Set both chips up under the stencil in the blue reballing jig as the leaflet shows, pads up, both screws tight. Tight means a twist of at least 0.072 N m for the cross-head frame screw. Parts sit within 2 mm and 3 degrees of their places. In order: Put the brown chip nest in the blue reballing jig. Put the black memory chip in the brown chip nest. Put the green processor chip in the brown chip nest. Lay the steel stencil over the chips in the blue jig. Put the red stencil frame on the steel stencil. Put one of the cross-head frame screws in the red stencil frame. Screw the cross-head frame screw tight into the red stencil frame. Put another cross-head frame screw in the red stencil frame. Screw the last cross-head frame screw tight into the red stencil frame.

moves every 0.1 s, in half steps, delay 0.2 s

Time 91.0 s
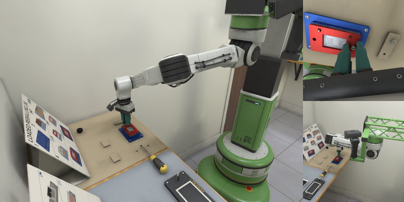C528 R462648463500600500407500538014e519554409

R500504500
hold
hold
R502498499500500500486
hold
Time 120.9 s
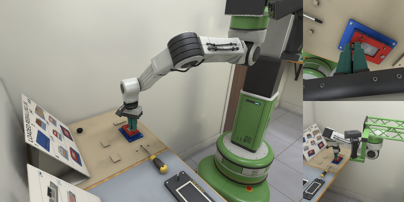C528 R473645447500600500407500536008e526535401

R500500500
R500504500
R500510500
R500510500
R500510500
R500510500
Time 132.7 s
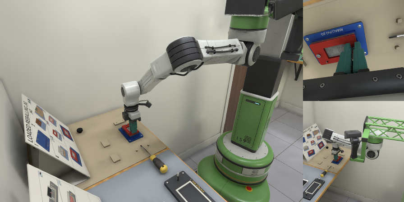C528 R473649447500600500532500405007e525539401

R498500501501604502500
R498500501501598502510
R498500501501562502506
R498500501500522500500
hold
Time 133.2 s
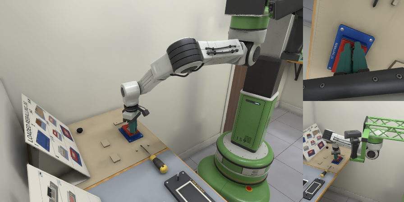C528 R473649447500600500451500413008e526540400

hold
hold
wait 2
R500496500
R500494500500494500500
R502496499500458500500e501490502
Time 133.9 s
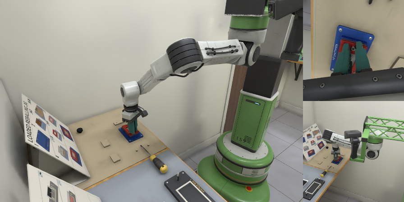C528 R473648447500600500449500414013e525540401

R502498499500418500500
R500498500500398500500
R500498500500396500500
R500500500500396500500
R500500500500396500500
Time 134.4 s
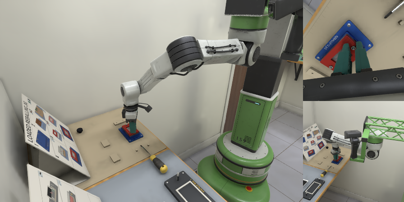C528 R473648447500600500517500401013e525538401

R500500500500394500500
R500498500500394500500e497494505
R500500500500396500500
R500500500500396500500
R502500501500396500500
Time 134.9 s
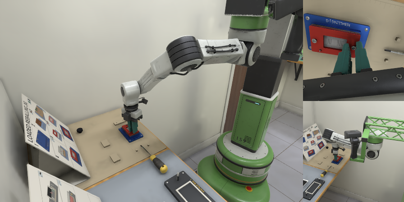C528 R473648447500600500591500459013e525538401

R501498502500396500500
R500498500500396500500
R500500500500396500500e499498502
R500500500500394500500
R500500500500394500500
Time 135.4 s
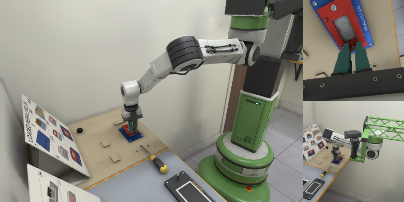C528 R473648447500600500585500552013e525538401

R500500500500396500500
R501498502500396500500e497494505
R501498502500396500500
R500500500500396500500
R500500500500396500500
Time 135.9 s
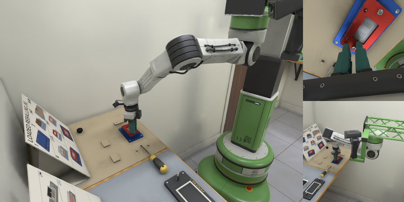C528 R473648447500600500504500600013e525537402

R500498500500396500500
R501498502500396500500
R500500500500394500500e496494507
R500500500498396501500
R500498500498396501500
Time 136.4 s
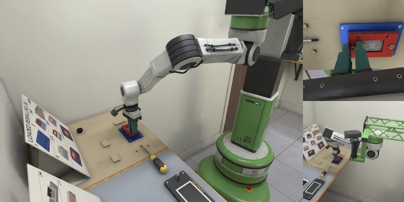C528 R473648447500600500420500559013e525536402

R502498499500396500500
R502500499500402500500
R500502500500438500500
R500504500500478500500
hold
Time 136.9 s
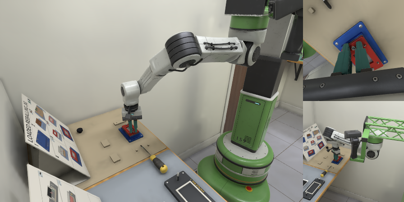C528 R473648447500600500402500480013e524536403

R500500500500500500500
R500500500500500500486
hold
hold
hold
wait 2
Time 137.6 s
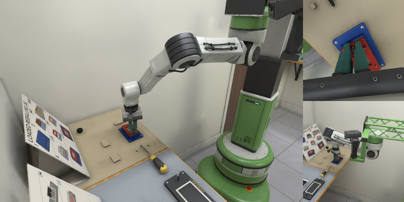C528 R473649447500600500402500478008e524536403

hold
hold
R500498500500544500500
R500498500500586500500
R500500500500602500500
R500500500500604500500
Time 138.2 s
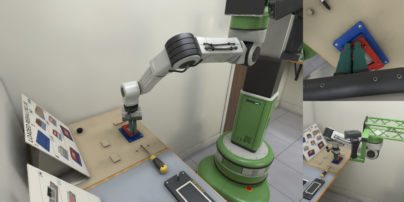C528 R473649447500600500400500509007e524537403

R500500500500606500500e500500500
R500500500500606500500
R500500500500604500500
R500500500500604500500
R500500500500604500500
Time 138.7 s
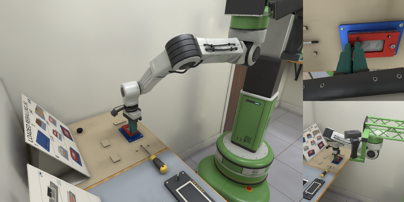C528 R473649447500600500452500588007e525537402

R500500500500604500500
R500500500500604500500
R500500500500606500500e499498502
R500500500500606500500
R500500500500604500500
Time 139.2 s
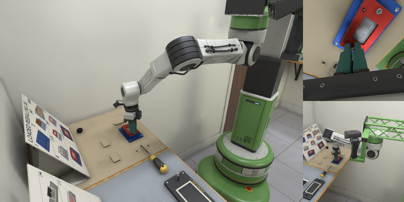C528 R473649447500600500546500589007e525538402

R500500500500604500500
R500500500500604500500
R500500500500604500500
R500500500500604500500
R500500500500606500500
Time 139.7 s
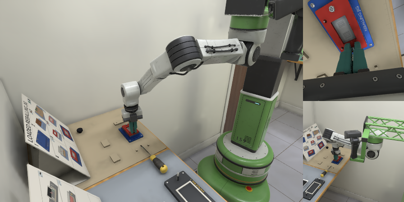C528 R473649447500600500599500512007e525538401

R499500498500606500500e499496502
R499500498500604500500
R499500498500604500500
R500500500500604500500
R500500500498604501500
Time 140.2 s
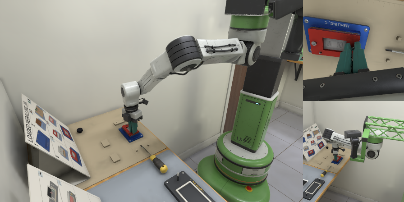C528 R473649447500600500566500425007e525539401

R500500500498604501500
R500500500500606500500
R500500500500606500500
R500500500500598500510
R500500500500560500507
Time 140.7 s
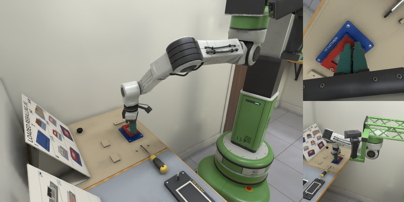C528 R473649447500600500474500403007e525539401

R500500500500522500500
hold
R500500500
hold
hold
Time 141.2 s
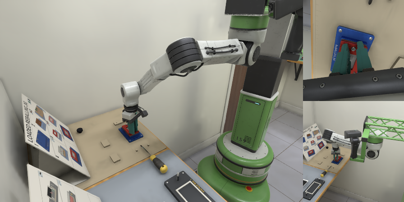C528 R473649447500600500449500414014e525539401

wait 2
R500496500
R500492500500492500500
R500494500500456500500e499490504
R500498500500418500500
R501498502500400500500
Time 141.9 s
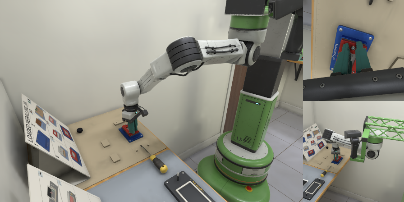C528 R473648447500600500461500408014e525538401

R501498502500396500500
R500500500500396500500
R500500500500396500500
R500500500500396500500
R500500500500396500500
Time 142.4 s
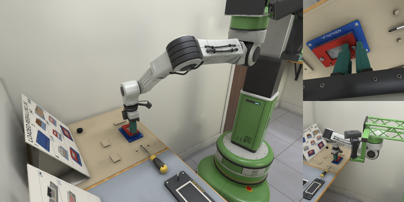C528 R473648447500600500553500415014e525538401

R500500500500394500500e497494505
R502498499500394500500
R500498500500396500500
R500500500500396500500
R501500502500396500500
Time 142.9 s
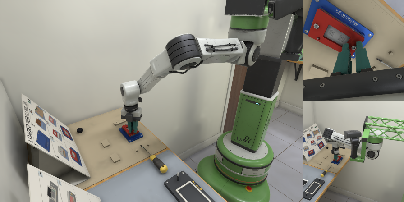C528 R473648447500600500600500496014e525537402

R501500502500396500500
R500498500498396501500
R500498500498396501500
R501500502500396500500e499490504
R500500500501396502500
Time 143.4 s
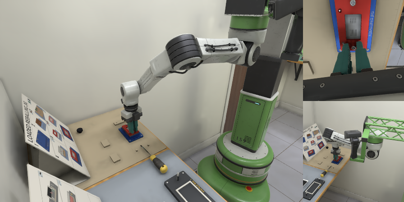C528 R473648447500600499559500581014e525537402

R500498500500396500500
R502500499500394500500e504514491
R500500500500394500500e508524483
R500500500500396500500
R500498500500396500500
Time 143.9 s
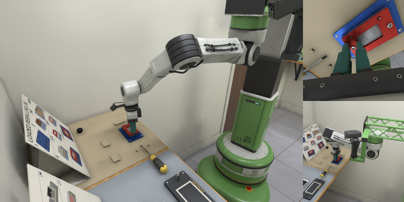C528 R473648447500600500466500594014e525538401

R500498500500396500500
R500500500500396500500
R500500500500396500500
R500498500500394500500
R500500500500402500500
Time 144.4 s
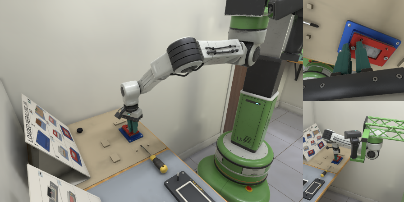C528 R473648447500600500403500525014e526539400

R500502500500438500500
R500506500
hold
hold
hold
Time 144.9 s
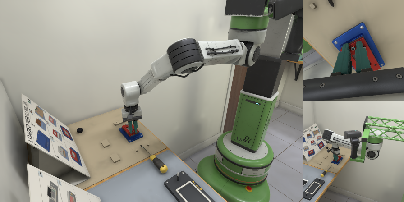C528 R473649447500600500402500478014e526540400

R502498499500500500485
hold
R500500500
hold
hold
hold
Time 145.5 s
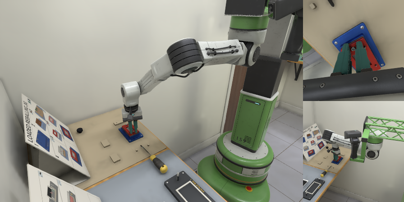C528 R473649447500600500402500479009e526540400

hold
hold
R500500500500544500500
R500500500500586500500
R500500500500602500500
R500500500500604500500
